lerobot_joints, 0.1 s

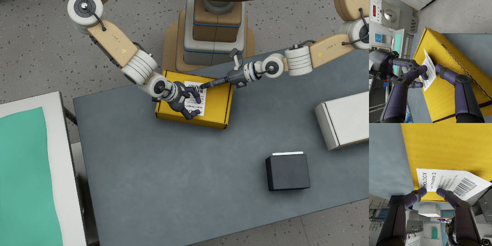R joints 87 24 -97 79 -50 16 -29, 459 -61 95, 2 57 -82, -100 3 0, 19, tips 0 -16 145, 0 20 147. L joints 60 30 -78 102 -34 -6 83, 387 -36 107, 14 -84 -52, -44 42 -79, 14, tips 0 17 147, 0 -14 147. Torso joints 515. Base. Camera 807 -81 1280, -24 -2 -97, -6 100 0
{"right_j1.pos": 87.0, "right_j2.pos": 23.6, "right_j3.pos": -97.4, "right_j4.pos": 79.5, "right_j5.pos": -50.5, "right_j6.pos": 15.9, "right_j7.pos": -29.0, "right_grip.pos": 15, "right_thumb_x.pos": 0.0, "right_thumb_y.pos": -15.9, "right_thumb_z.pos": 145.4, "right_index_x.pos": 0.0, "right_index_y.pos": 20.1, "right_index_z.pos": 147.0, "left_j1.pos": 59.8, "left_j2.pos": 29.7, "left_j3.pos": -78.1, "left_j4.pos": 102.2, "left_j5.pos": -34.2, "left_j6.pos": -5.7, "left_j7.pos": 82.7, "left_grip.pos": 11, "left_thumb_x.pos": 0.0, "left_thumb_y.pos": 16.8, "left_thumb_z.pos": 147.0, "left_index_x.pos": 0.0, "left_index_y.pos": -14.1, "left_index_z.pos": 146.6, "t1.pos": 514.6, "forward.pos": 0.0, "left.pos": 0.0, "turn_left.pos": 0.0}

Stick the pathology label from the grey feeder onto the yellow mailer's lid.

{"right_j1.pos": 86.6, "right_j2.pos": 23.3, "right_j3.pos": -97.9, "right_j4.pos": 78.5, "right_j5.pos": -50.5, "right_j6.pos": 15.9, "right_j7.pos": -29.3, "right_grip.pos": 22, "right_thumb_x.pos": 0.0, "right_thumb_y.pos": -25.0, "right_thumb_z.pos": 148.2, "right_index_x.pos": 0.0, "right_index_y.pos": 18.9, "right_index_z.pos": 146.9, "left_j1.pos": 59.6, "left_j2.pos": 31.4, "left_j3.pos": -77.8, "left_j4.pos": 104.0, "left_j5.pos": -34.6, "left_j6.pos": -5.3, "left_j7.pos": 83.0, "left_grip.pos": 9, "left_thumb_x.pos": 0.0, "left_thumb_y.pos": 14.4, "left_thumb_z.pos": 145.1, "left_index_x.pos": 0.0, "left_index_y.pos": -14.2, "left_index_z.pos": 146.5, "t1.pos": 514.3, "forward.pos": 0.0, "left.pos": 0.0, "turn_left.pos": 0.0}
